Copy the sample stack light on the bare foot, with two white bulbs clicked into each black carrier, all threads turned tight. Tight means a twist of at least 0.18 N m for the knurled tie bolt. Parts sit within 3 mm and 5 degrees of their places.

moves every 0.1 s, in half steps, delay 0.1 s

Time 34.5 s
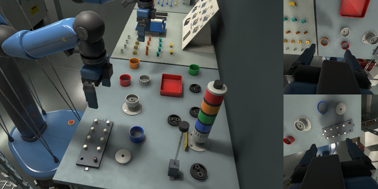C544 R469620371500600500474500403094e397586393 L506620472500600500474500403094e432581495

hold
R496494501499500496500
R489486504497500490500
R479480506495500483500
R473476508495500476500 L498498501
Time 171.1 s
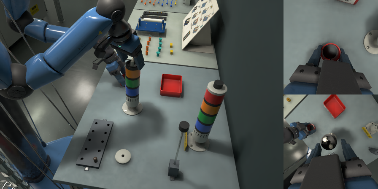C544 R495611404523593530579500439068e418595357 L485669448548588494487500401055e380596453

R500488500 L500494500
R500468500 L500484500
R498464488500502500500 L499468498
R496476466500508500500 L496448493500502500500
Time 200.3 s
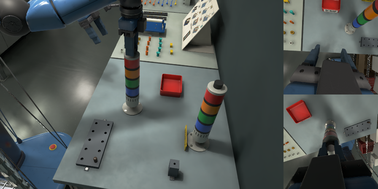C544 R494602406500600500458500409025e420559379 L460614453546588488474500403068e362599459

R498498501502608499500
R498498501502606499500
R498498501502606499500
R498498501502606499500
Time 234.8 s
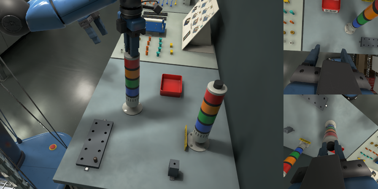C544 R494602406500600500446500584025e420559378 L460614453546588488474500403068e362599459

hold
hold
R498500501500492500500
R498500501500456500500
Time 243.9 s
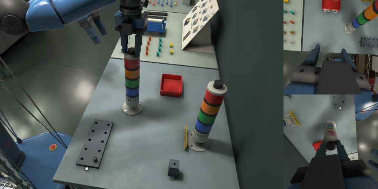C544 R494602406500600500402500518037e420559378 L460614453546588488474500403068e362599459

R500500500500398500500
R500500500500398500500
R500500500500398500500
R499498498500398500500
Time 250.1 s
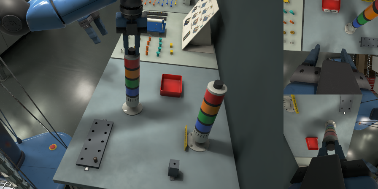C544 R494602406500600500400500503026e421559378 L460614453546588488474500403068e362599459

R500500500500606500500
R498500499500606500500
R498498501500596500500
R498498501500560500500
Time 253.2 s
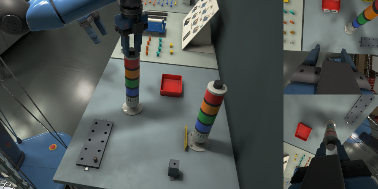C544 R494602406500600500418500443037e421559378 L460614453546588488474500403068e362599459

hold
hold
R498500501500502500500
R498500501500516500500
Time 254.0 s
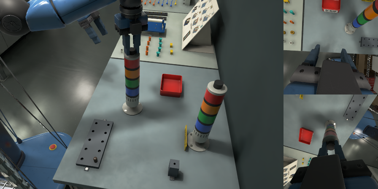C544 R494602407500600500408500461025e420559378 L460614453546588488474500403068e362599459

R499500498500536500500
R499500498500522500500
R498500501500510500500
hold
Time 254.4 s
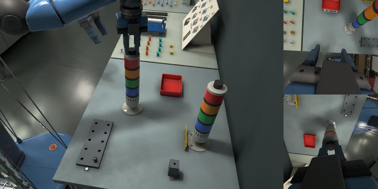C544 R494602406500600500402500480025e420559378 L460614453546588488474500403068e362599459

hold
R498500501500502500535
hold
hold
hold
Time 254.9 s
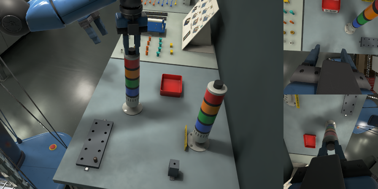C544 R494602406500600500402500481033e420559378 L460614453546588488474500403068e362599459

R500498500
hold
R502496499
R499478498
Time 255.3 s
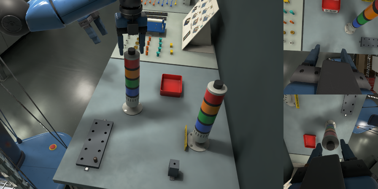C544 R494602407500600500402500481060e420559378 L460614453546588488474500403068e362599459

R501458498
R510444497
R518436497
R527434494
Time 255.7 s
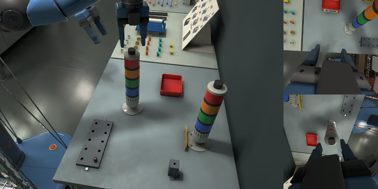C544 R495592406500600500402500481060e422556379 L460614453546588488474500403068e362599459

R534438489
R532458490
R527480492
R513492496
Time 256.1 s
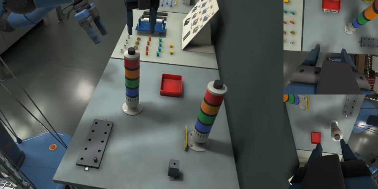C544 R502581404500600500402500481060e429544379 L460614453546588488474500403068e362599459

R504496499
hold
hold
hold
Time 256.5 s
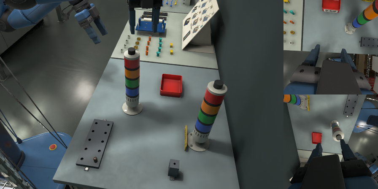C544 R503580404500600500402500481060e430542379 L460614453546588488474500403068e362599459

hold
hold
hold
hold
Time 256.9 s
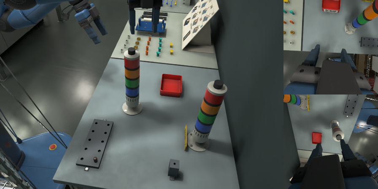C544 R503580404500600500402500481060e430542379 L460614453546588488474500403068e362599459

hold
hold
hold
hold
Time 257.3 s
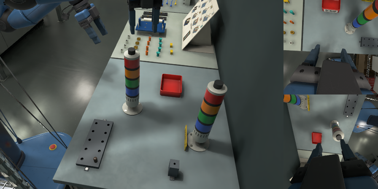C544 R503580404500600500402500481060e430542379 L460614453546588488474500403068e362599459

done
